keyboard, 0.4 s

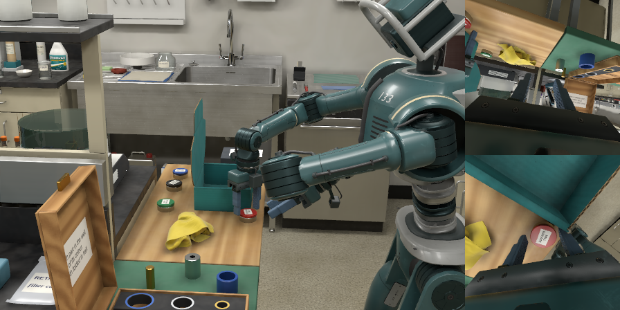R 46 724 1619, -1 100 -1, 77 1 63, 63. L 105 618 1379, -81 58 1, -2 0 -100, 45. Base. Camera 760, 0 33 94, 100 -1 0

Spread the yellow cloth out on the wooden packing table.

R> a9 r26 s18 i1 q12 j5 x22
